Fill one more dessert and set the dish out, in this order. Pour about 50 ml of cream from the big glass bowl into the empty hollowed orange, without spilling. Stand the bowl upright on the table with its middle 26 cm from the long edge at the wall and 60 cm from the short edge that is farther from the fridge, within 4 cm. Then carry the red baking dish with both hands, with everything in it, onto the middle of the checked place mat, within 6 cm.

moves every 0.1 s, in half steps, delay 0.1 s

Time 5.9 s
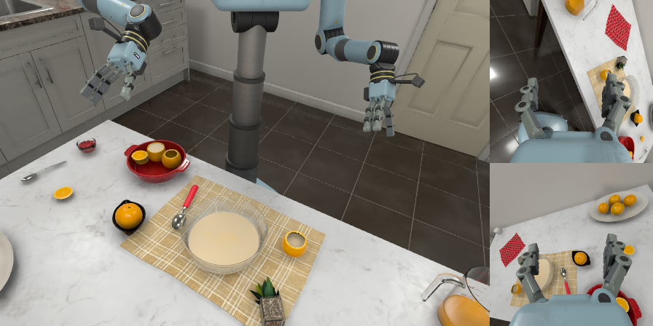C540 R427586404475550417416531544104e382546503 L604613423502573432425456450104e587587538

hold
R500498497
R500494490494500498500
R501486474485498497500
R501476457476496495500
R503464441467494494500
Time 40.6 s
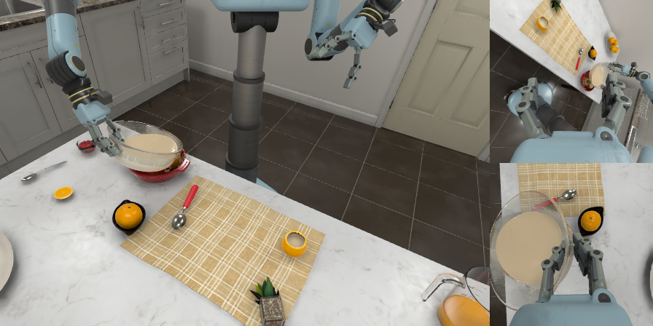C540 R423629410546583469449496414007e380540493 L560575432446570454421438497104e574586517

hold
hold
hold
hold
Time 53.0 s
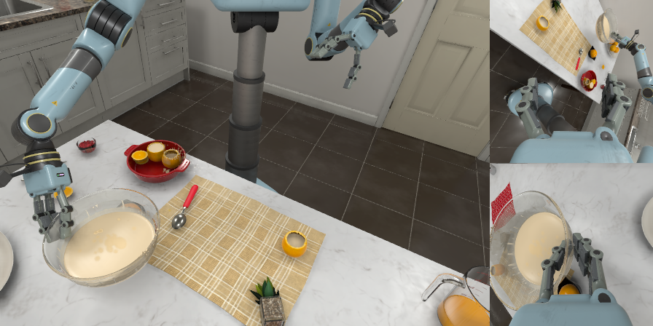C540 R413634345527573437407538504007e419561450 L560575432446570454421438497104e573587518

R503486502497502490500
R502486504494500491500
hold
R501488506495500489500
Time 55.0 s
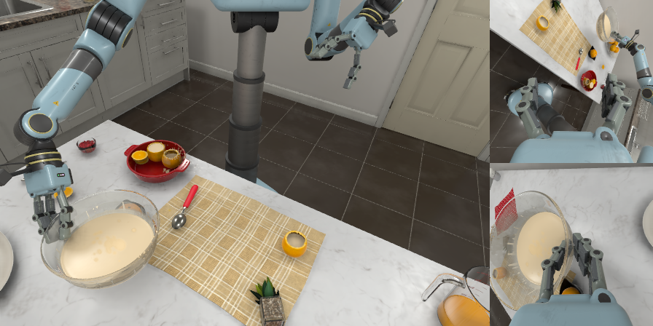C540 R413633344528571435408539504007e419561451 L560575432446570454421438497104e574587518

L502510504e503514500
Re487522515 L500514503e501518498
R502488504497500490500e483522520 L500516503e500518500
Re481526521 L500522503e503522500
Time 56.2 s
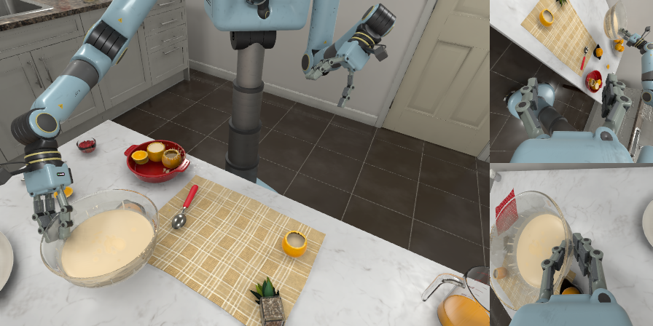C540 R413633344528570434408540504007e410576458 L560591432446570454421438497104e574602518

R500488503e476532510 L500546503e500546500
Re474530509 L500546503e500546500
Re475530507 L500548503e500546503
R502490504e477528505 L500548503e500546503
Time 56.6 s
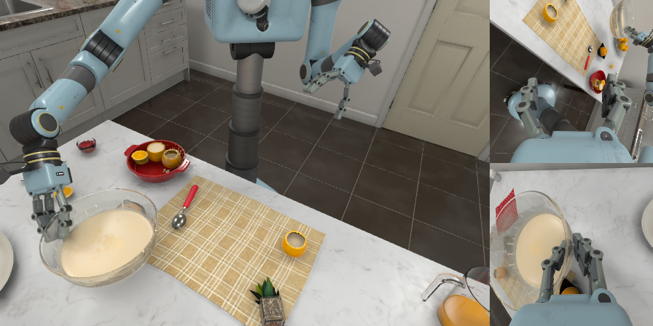C540 R413633344528570434408540504007e406583460 L560600432446570454421438497104e574611518

Re477528505 L500548503e500546503
Re477526505 L502548504e502546501
Re478526504 L500548503e502546504
Re478522504 L500546503e502546501
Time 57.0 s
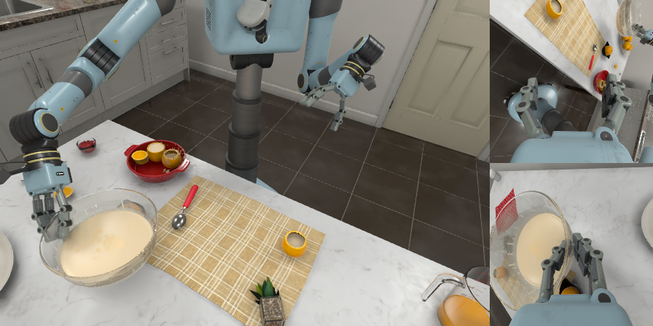C540 R413633344528570434408540504007e402589461 L560610432446570454421438497104e573620519

Re477534498 L500544503e502558490
Re484524498 L500524503500500500500e504540488
Re490516498 Le505526486
Re491518499 Le506528485
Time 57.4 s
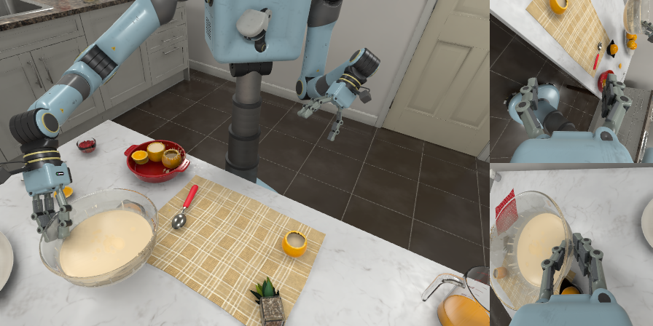C540 R413633344528570434408539504007e399592461 L560618432446571454421438497104e573626519

Re490508503 Le503518492
Re480516501 L500518503e504536491
Re477532498 L500534503e504558483
R500488503e484510501 L502524501e502528497
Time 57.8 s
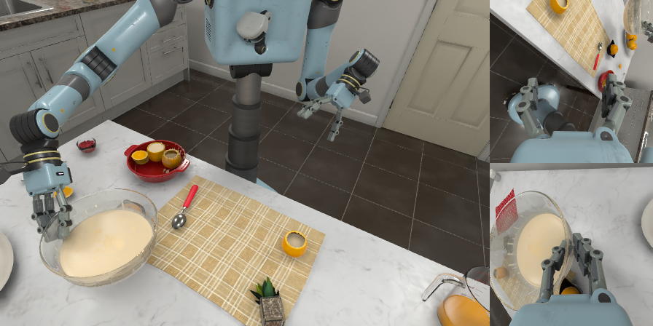C540 R413633344528570434408540504007e398594461 L560620432446570454422438497104e573629519

Re484522498 L500522503e504542488
Re487522498 L501518506e504540488
Re490514498 L500508503e504528488
Re490516498 Le505528486
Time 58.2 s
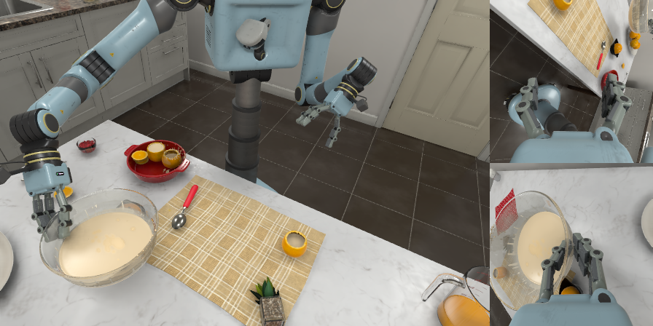C540 R413633344528570434408539503007e396596461 L560625432446571454421438497104e573633519

R504494505499500492500e490508500 Le502518494
Re481514499 L500514503e502536490
R502492504e478520499 L500526503e503546485
Re478514499 L502526501e502540490
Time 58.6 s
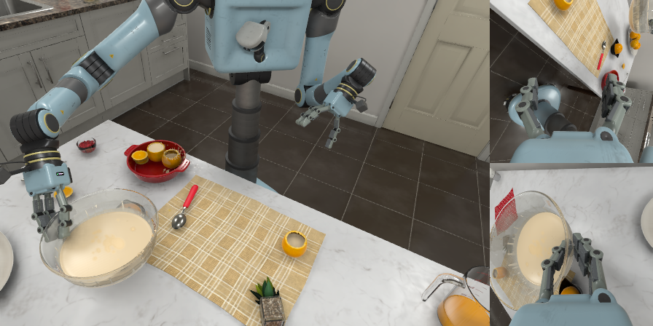C540 R413634344527571435408539504007e395598461 L560626432446570454421438497104e574636519

L500522503e502532494
R502490504e488506499 L500520503e501522498
Re492504501 L500516503e500518500
L500514503e502514501
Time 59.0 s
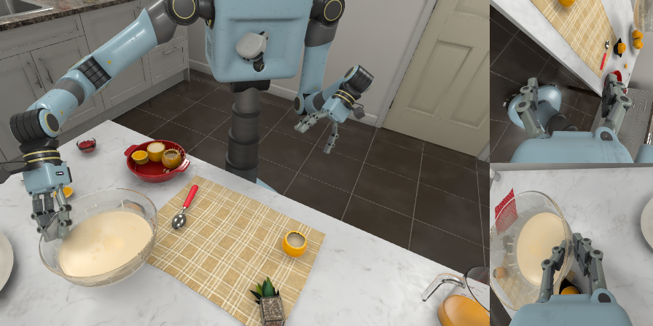C540 R413633344528570435408539504007e392600460 L560631432446570454422438497104e574643517

L500508503e502510501
L500504503e500506500
hold
hold
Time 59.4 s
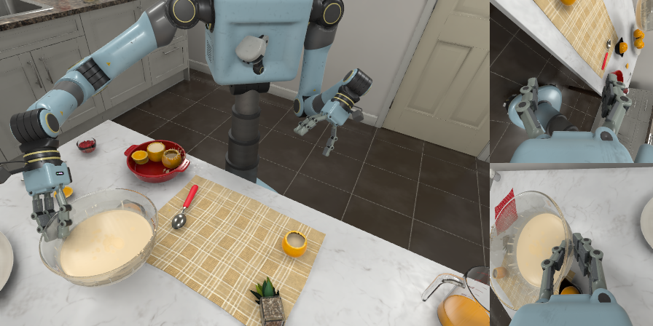C540 R413633344527570434408539504007e391601460 L560633432446570454422438497104e574645517

hold
R504496498499502492500
R505502493499504492500
R505512486499508492500
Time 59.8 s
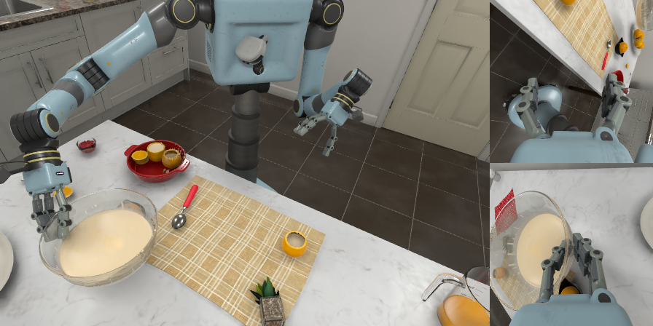C540 R413633344527570434408539504007e392602460 L560633432446570454422438497104e574645517

R505518482499510492500
R507524473499514492500
R509530467497516490500
R510540461497518490500
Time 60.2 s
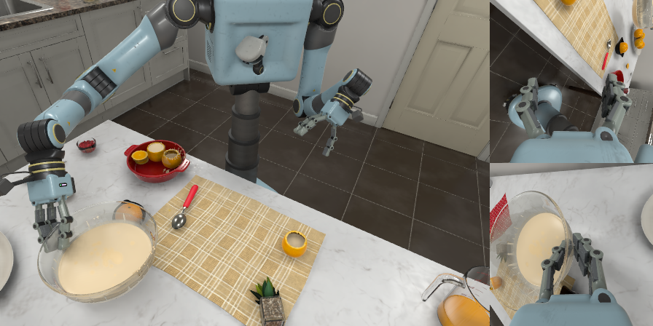C540 R413638340521571433408538512007e398607457 L560633432446570454421438497104e573645517

R509546460499516492500
R509546463499510492500
R509546470497504490500
R505540482
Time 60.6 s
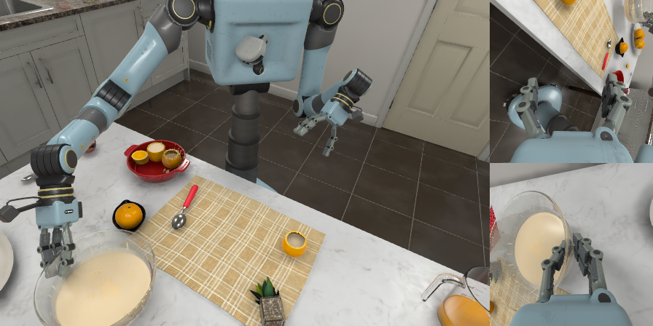C540 R414649331512572431410537523007e410614449 L560633432446570454421438497104e573645517

R502532490
R502522497
R503514502
R500500503496500495500
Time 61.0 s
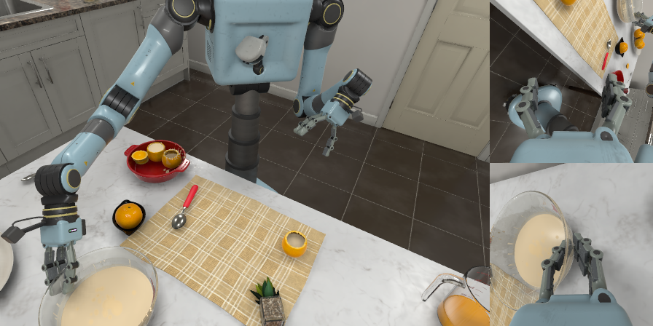C540 R415658328512572431410538523007e416615446 L560633432446570454421438497104e573645517

R499492504497500498500
R502490504498500499500
R502492504498500499500
hold
